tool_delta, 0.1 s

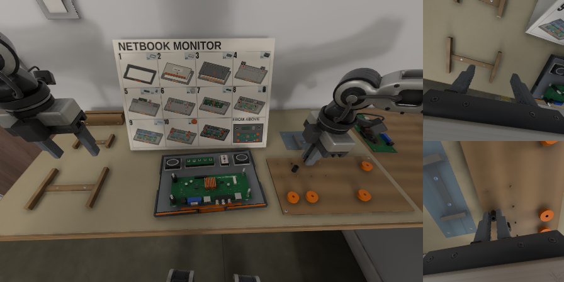R 267 369 280, 0 100 0, 3 0 -100, 12. L -305 290 240, 0 100 0, 100 0 8, 70. Base. Head 4 47. Camera 1254, 0 73 68, 100 0 0

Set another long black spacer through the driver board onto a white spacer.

R481504481500500499496 L500500500 B500500500
